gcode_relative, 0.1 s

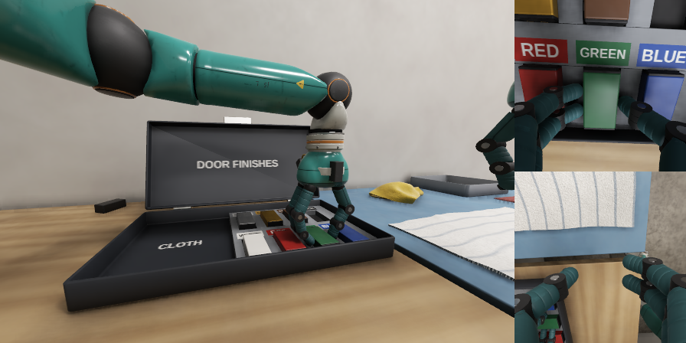R 430 -300 151, 0 1 -100, -94 -34 0, 46, tips 0 -32 146, 12 31 147, -12 31 147. L 500 -60 38, 1 0 -100, 34 -94 0, 35, tips 0 27 145, 12 -26 146, -12 -25 146. Base. Camera 192 13 191, 98 14 -14, 14 -99 0

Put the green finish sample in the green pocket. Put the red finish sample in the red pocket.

T1 G91 G1 X0.0 Y0.0 Z0.0 A0.0 B0.0 C0.0 S46.1
T2 G91 G1 X-0.3 Y2.9 Z6.4 A0.0 B-0.3 C-0.5 S47.2
T2 M100 (thumb) 0.0 1.8 -0.1
T2 M100 (index) 0.0 -1.6 0.0
T2 M100 (middle) 0.0 -1.8 -0.1
